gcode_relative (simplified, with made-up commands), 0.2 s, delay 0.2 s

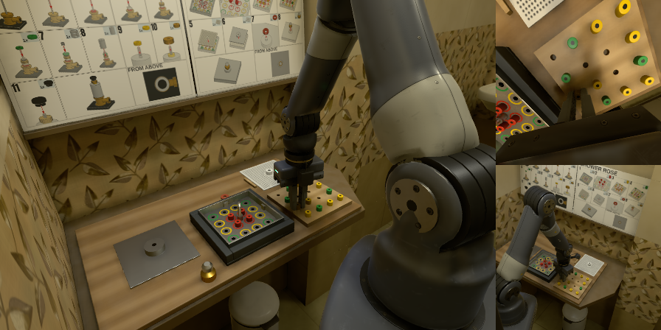R 333 -208 41, -1 0 -100, -66 -75 0, 12. Base. Camera 109 390 492, 46 -75 -47, -87 -50 -5

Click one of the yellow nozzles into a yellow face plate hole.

G91 G1 X18.1 Y13.7 Z21.5 A0.0 B0.0 C0.0 S0.1
